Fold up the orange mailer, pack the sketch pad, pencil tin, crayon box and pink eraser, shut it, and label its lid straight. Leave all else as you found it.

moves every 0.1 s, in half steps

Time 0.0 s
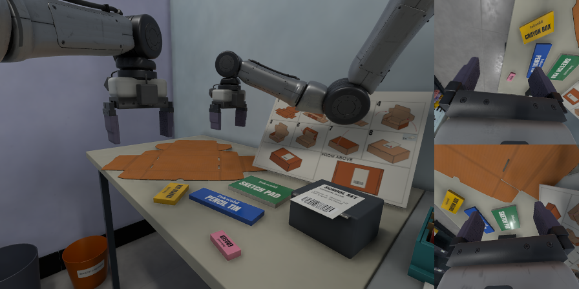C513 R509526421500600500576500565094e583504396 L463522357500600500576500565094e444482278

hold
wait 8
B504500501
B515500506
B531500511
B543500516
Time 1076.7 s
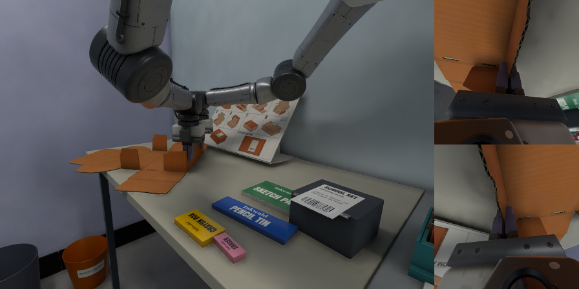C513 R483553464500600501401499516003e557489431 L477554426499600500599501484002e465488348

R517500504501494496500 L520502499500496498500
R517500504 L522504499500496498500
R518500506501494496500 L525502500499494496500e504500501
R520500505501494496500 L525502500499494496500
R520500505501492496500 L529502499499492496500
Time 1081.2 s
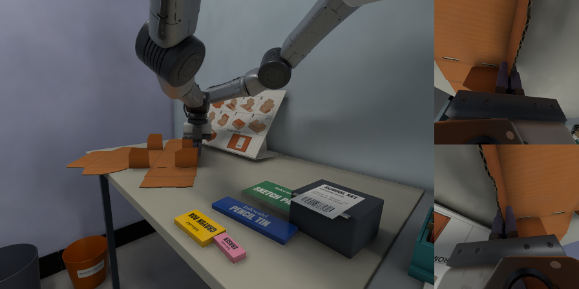C513 R481553478499600501400499494003e547480435 L483554439498600500600502506002e479481362

R518498508501492496500 L528502503499492496500
R518498508 L530502505
R518500508501492496500 L528502503501492496500
R516500508503492495500 L528502505501492496500
R518498508503492495500 L530502505501492496500
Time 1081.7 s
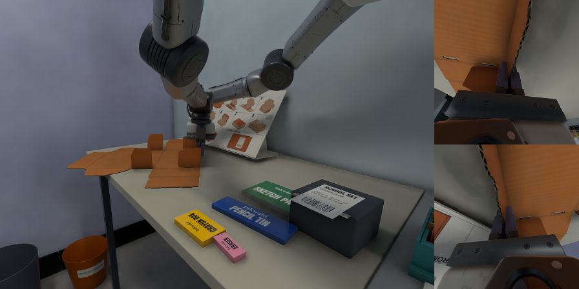C513 R482553478498600501400498491003e549481436 L486554439497600500600503509002e480481363

R518498508503490495500 L533502506500490494500
hold
hold
hold
hold
hold
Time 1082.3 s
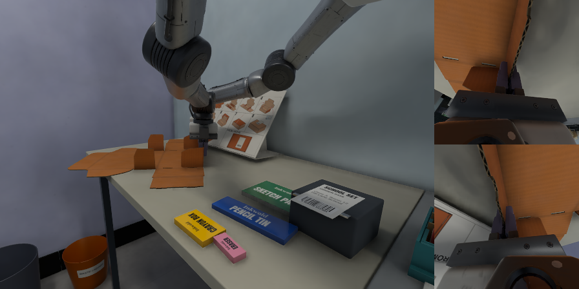C513 R483553478498600501401499488003e550482436 L488554439498600500599502512002e482481363

R510500506501498496500 L508502500501500496527
R508500506501500496500 L502502500
R508500506501502496500 L500502500
L500494500500502498500
L500462500
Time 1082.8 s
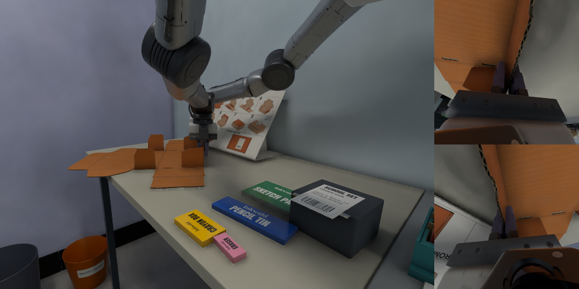C513 R483553478499600500401499488003e549481436 L488554439499600499599501511016e481482362

L500428498e451502479
R504500509 L489426474e434512459
R501500512 L482446445e429524437
R499500513 L474476420
R499500513 L470494413
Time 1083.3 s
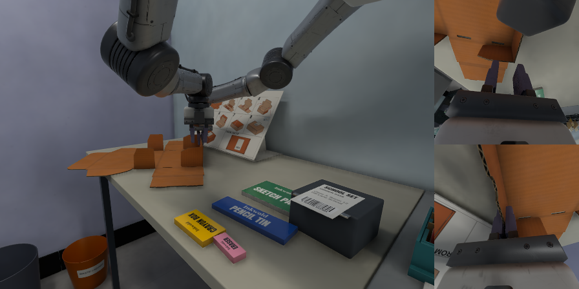C513 R483553479499600500401499488003e547480436 L484540429499600500599501511029e466486350

R499500513 L462512415
R499500513 L454524423
R500500510 L445538436
L440548443
L440552449
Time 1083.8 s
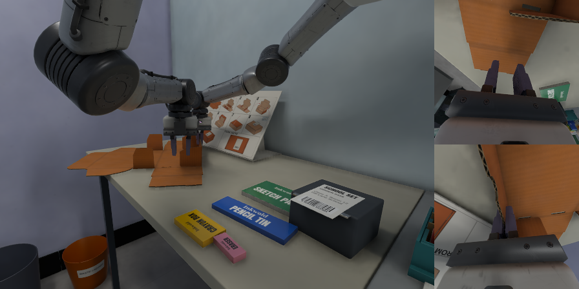C513 R481553480499600500401500488003e544478436 L473545411499600500599501511029e455492331

L442556451
L453566462
L469574477
R506500507 L487558491
R506500509 L500532498
